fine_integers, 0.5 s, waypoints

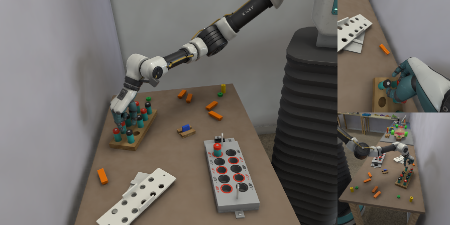R 476 -619 97, -1 0 -100, 95 -32 0, 20, tips 15 22 124, 15 71 126, 7 44 74, -10 40 66, -21 39 59. Base. Camera 1081 -49 667, -70 -45 -55, -48 87 -10
47603,-61940,9699,-25515,-18273,60,1996,1523,2250,12429,1483,7139,12558,664,4352,7365,-1006,3963,6615,-2133,3907,5948,0,0,0

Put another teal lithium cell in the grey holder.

47545,-61873,6914,-25516,-18446,-10,1969,1535,2240,12431,1468,7115,12556,661,4359,7382,-1010,3970,6632,-2101,3908,5948,13,7,4
